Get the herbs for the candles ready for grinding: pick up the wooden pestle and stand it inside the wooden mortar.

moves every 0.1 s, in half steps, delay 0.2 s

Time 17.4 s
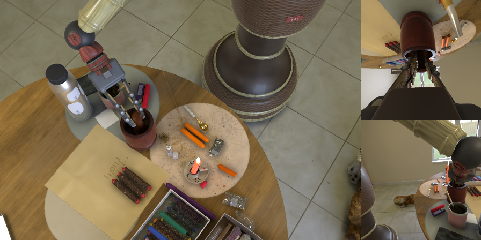C567 R462744357549563440581494559026e505646446

hold
hold
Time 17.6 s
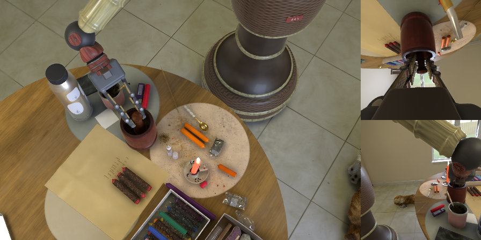C567 R462745357549563440581494559033e505647446

hold
hold
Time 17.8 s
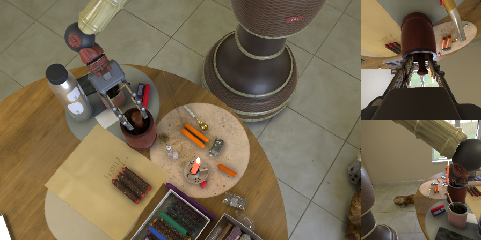C567 R461745356549563440581494559045e505647446

hold
hold
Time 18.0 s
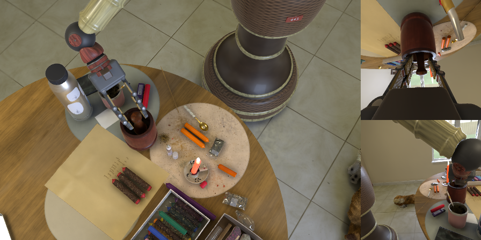C567 R462745357549563440581494559045e505647446

R496486510
R488476520500500500540
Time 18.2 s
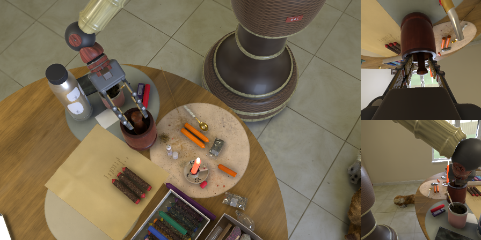C567 R462745357549563440581494559045e505647446

R478456532500500500540
R474442539500500500540
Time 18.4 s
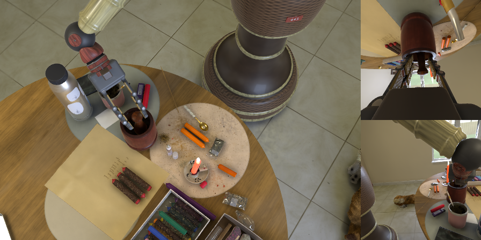C567 R461745357549563440581494559045e505646446

R474428536500500500540
R479424531500500500540
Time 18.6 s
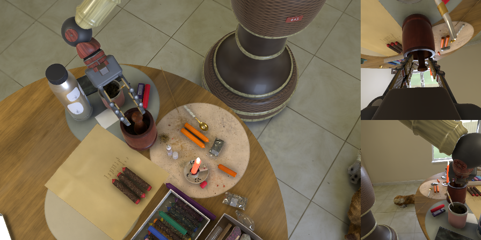C567 R459741360549563440581494559045e504644448

R485422522500500500540
R491428517500500500540
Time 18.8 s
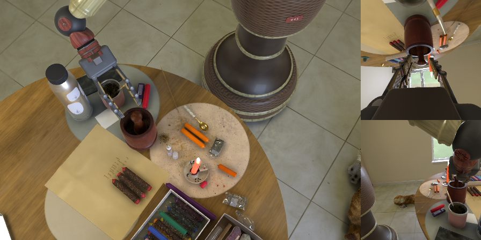C567 R456735363548563440581494558054e503640451

R496444510500498500539
R498462507
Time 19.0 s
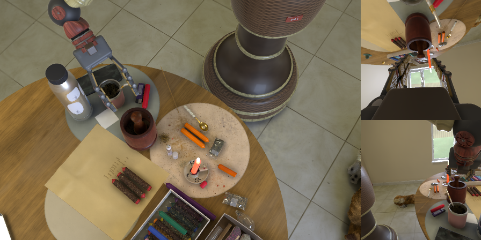C567 R454727366548563439581494558071e504636453

R500480506
hold
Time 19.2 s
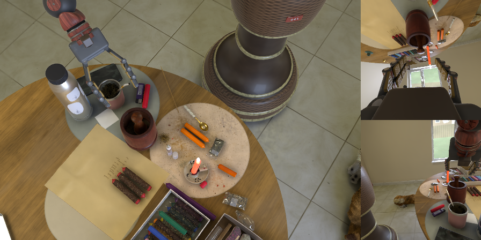C567 R453721367548563440581494558089e504632454

hold
hold
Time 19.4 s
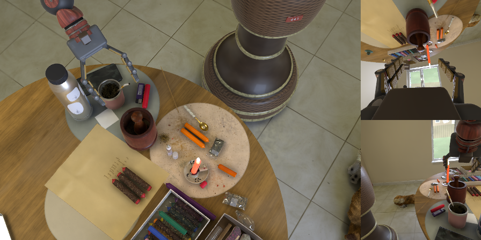C567 R453719367549564440581494559106e504632454

hold
hold
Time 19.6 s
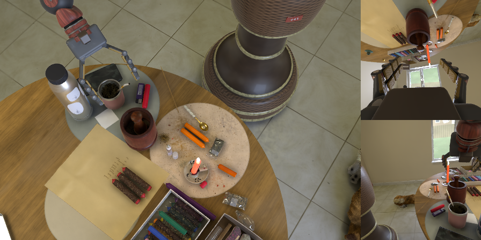C567 R453719367549563440581494559110e504631454

hold
R504496504
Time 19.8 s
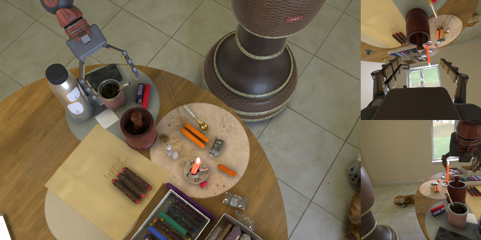C567 R453719367549563440581494559110e504631454

hold
hold
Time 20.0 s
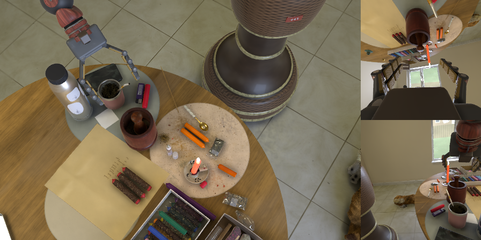C567 R453719367549563440581494559110e504631454

hold
hold
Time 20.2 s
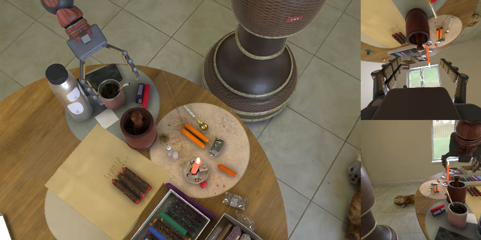C567 R453719367549563440581494559110e504631454

hold
hold
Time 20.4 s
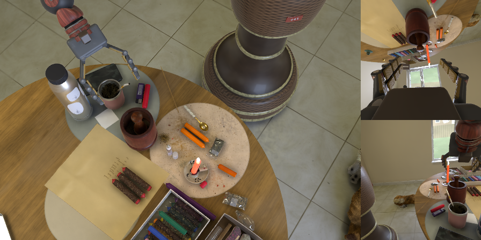C567 R453719367549563440581494559110e504631454

hold
hold
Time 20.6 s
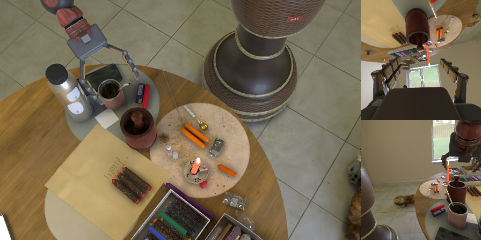C567 R453719367549563440581494559110e504631454

hold
hold
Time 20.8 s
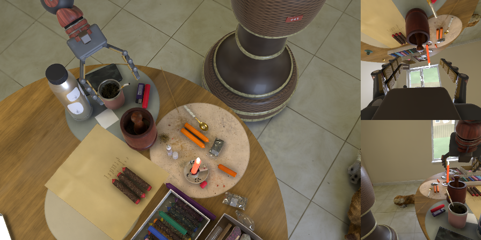C567 R453719367549563440581494559110e504631454

hold
hold
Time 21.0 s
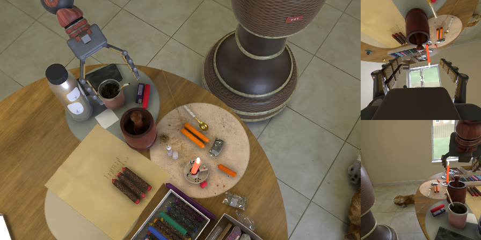C567 R453719367549563440581494559110e504631454

hold
hold
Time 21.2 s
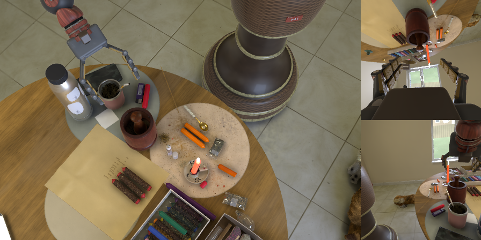C567 R453719367549563440581494559110e504631454

hold
hold
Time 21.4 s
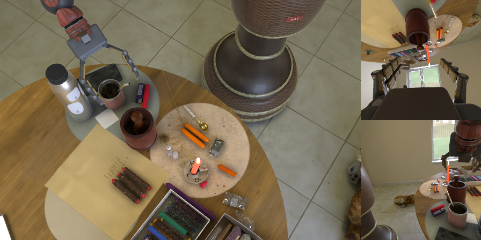C567 R453719367549563440581494559110e504631454

hold
hold
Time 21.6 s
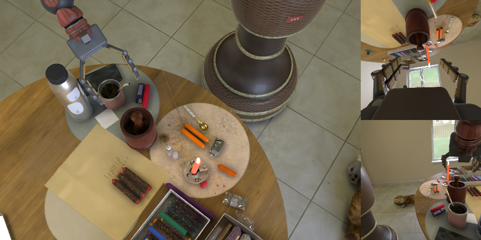C567 R453719367549563440581494559110e504631454

hold
hold
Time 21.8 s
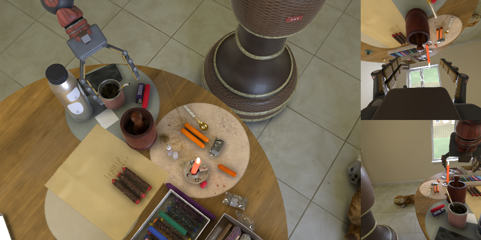C567 R453719367549563440581494559110e504631454

hold
hold
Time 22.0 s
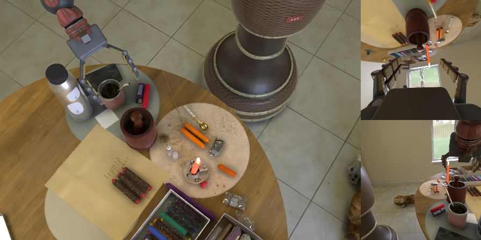C567 R453719367549563440581494559110e504631454

hold
hold
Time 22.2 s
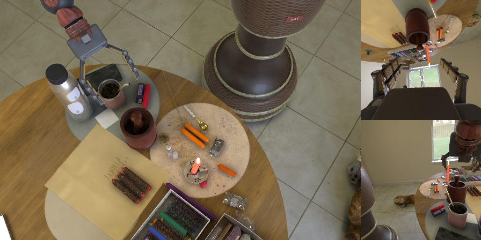C567 R453719367549563440581494559110e504631454

hold
hold
